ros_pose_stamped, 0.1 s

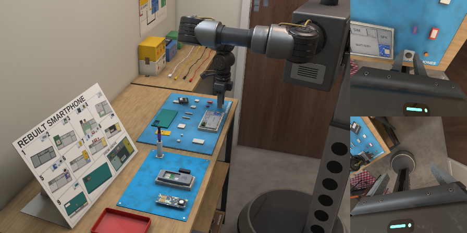R 376 -204 1234, 0 0 -100, 0 -100 0, 110. L 403 114 859, 0 0 -100, 18 -98 0, 26. Camera -197 1481 1644, 45 -74 -50, -85 -53 0
right_pose: {position: {x: 0.3756, y: -0.2042, z: 1.2343}, orientation: {x: -1.000, y: 0.000, z: 0.000, w: 0.000}}
right_gripper: {position: 0.1100}
left_pose: {position: {x: 0.4034, y: 0.1141, z: 0.8594}, orientation: {x: -0.996, y: -0.091, z: -0.001, w: 0.000}}
left_gripper: {position: 0.0261}

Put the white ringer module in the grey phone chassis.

right_pose: {position: {x: 0.3755, y: -0.2039, z: 1.2344}, orientation: {x: -1.000, y: 0.000, z: 0.000, w: 0.000}}
left_pose: {position: {x: 0.4092, y: 0.1387, z: 0.8711}, orientation: {x: -0.995, y: -0.102, z: 0.000, w: 0.000}}
left_gripper: {position: 0.0222}
